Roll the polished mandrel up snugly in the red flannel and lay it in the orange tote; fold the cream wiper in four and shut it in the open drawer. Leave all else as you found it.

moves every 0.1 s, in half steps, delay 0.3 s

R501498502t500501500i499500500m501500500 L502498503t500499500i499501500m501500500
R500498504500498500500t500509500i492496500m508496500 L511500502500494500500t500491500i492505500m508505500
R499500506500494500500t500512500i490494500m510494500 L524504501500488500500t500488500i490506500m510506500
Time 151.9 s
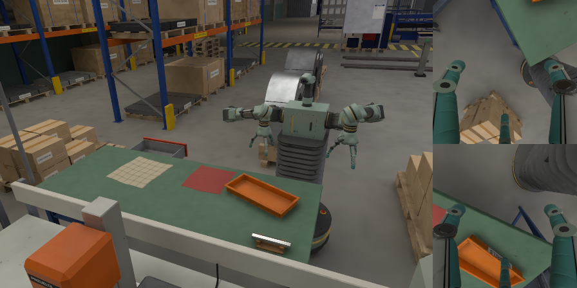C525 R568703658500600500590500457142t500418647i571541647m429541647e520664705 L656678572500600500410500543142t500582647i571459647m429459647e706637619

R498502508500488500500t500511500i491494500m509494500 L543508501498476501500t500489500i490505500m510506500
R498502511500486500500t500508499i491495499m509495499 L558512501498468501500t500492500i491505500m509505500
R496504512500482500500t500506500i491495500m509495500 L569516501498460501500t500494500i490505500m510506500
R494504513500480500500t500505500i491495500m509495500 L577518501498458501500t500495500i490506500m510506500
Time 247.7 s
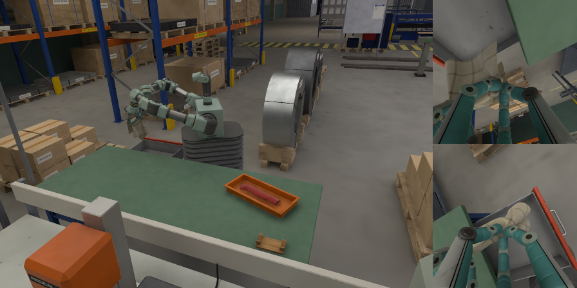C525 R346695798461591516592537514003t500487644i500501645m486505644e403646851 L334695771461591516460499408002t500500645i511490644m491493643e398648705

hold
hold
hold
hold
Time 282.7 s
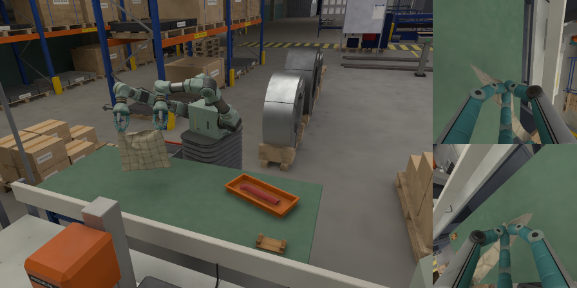C525 R361656637501581441499559581000t500496646i508508647m494503647e372636736 L418656638500581441518442420001t500508647i502494645m489497647e488607665

R498554539507498500500 L503554543507488507500
R501554551509498499500 L503554553508486509500
R503552557509498499500 L504550559510486508500
R504548566510498501500 L504548566511484510500
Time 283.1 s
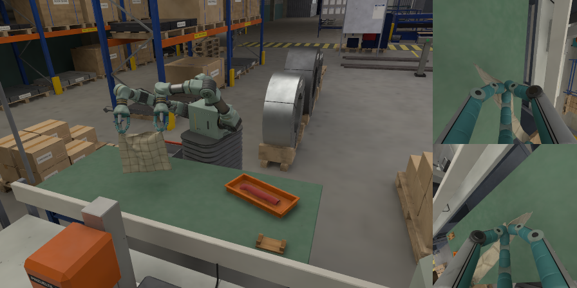C525 R361662641501582443498557582000t500496646i508508647m494503647e368639741 L418662642501582443523444420001t500508647i502494645m489497647e487609663

R503546572510500501500 L503548572511484510500
R500548575513500501500 L502548574511484510500
R501550577514500500500 L501550577513484509500
R503552576516500499500 L501552577515482509500
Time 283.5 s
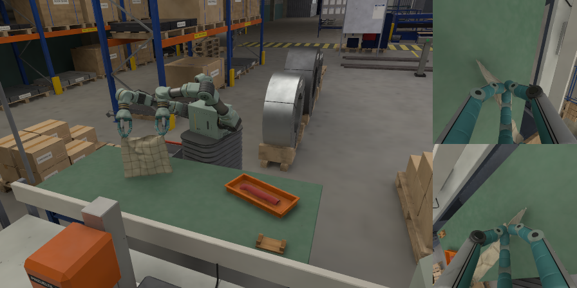C525 R361672651502585448497552585000t500496646i508508647m494503646e362643751 L418672653502585448533450420001t500507647i502494645m489497647e483612662

R503552576516500499500 L503554576518482510500
R502554574519500500500 L502554574518482510500
R502554574519498500500 L504556573520484509500
R503554572520500502500 L503556572520484506500
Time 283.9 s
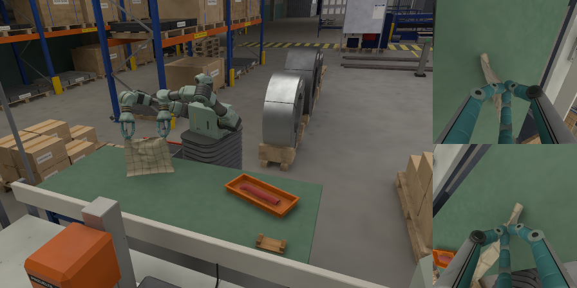C525 R360682665501589455498545589000t500496646i508508647m494503646e358646761 L418682667502589455544459420001t500507647i501494645m489497647e477617661

R502552570519500500500 L503552569520486506500
R502546563517500501500 L502546563518488505500
R502538556516500499500 L501540554515490505500
R503530543513500501500 L502530541511492502500
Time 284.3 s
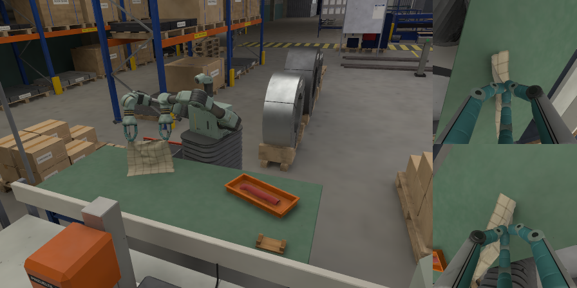C525 R360692679501594465497535594000t500496647i508508647m494503646e355649769 L418692681501594466554471421001t500507647i501495645m488497647e471624659

R503520531510500501500 L502522529510496501500
R503510517 L503512517
hold
L504498502
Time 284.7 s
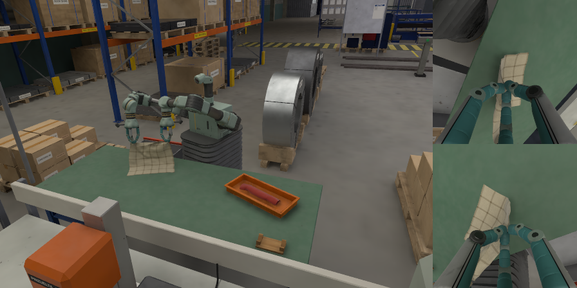C525 R360700689501597474497526597000t500496647i508508647m494503646e355651774 L417699690501597474560479423001t500507647i501495645m488497647e467630658

hold
hold
hold
hold
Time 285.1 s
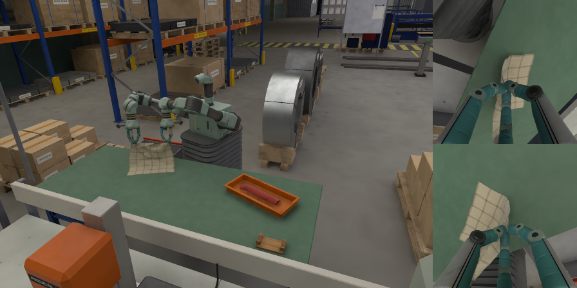C525 R360701690501597475497525597000t500496647i508508647m494503646e354651774 L417701692501597476559480422000t500507647i501495645m488497647e466630658

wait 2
R504510488504498500500 L505512490504500500500
R505524473510498501500 L505526478509502499500
R507534455513498501500 L507534458512502500500
R508532441513498501500 L505532445514502500500
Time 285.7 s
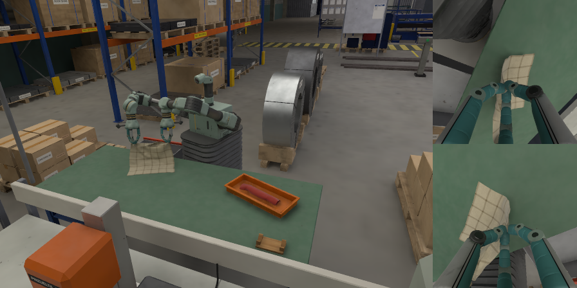C525 R360701690501597476497524597000t500496647i508508647m494503646e354651774 L417701692501597476559481422000t500507647i501495645m488497647e466631657

R508526431513496501500 L507526436514500500500
R508524426513496501500 L508524434513500501500
R508528426510498501500 L508528434510500501500
R507536429510498501500 L508536434510500501500
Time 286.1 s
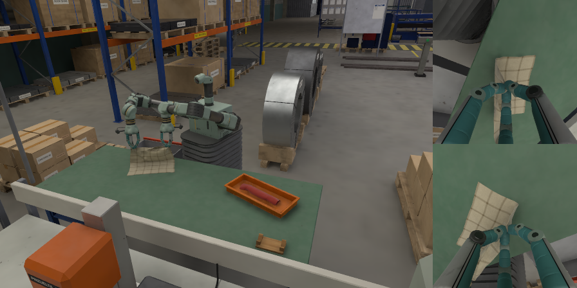C525 R360707680501599484495516599000t500496647i508508647m494503646e356651760 L418708683501599485558487420000t500507647i501495645m488497647e470637648

R508546434510498501500 L508546438510498501500
R508552438508498502500 L506554442510498501500
R507558448508498502500 L507560451507498500500
R506560456 L505560459506498501500
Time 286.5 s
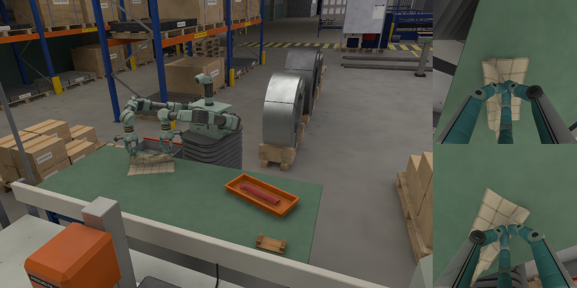C525 R361714667501600491494509599000t500496647i508508647m494503646e361653743 L419714671500600491559493419000t500507647i501495645m488497647e477644639

R504560469506498501500 L505558471506498501500
R503556479 L503554479506498501500
R504544488504500502500 L504546488
R503532493 L503534493503500501500
